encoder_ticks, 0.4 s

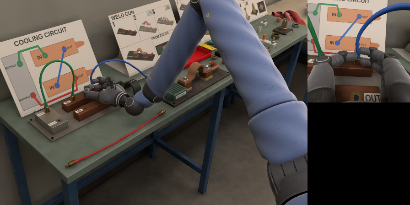R joints -37 128 -31 106 37 -60 -139, 731 -899 73, 79 -60 -10, -61 -79 1, 4, tips 0 -15 158, 15 8 164, -15 14 161. Torso joints 582. Base. Camera 362 337 856, 7 -83 -56, -99 -11 5
1625,3508,1695,3249,2464,1370,470,4,0,-15,158,15,8,164,-15,14,161,582,0,0,2048

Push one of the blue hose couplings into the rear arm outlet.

1630,3512,1690,3254,2465,1367,468,18,0,-25,160,15,23,160,-15,23,159,582,0,0,2048
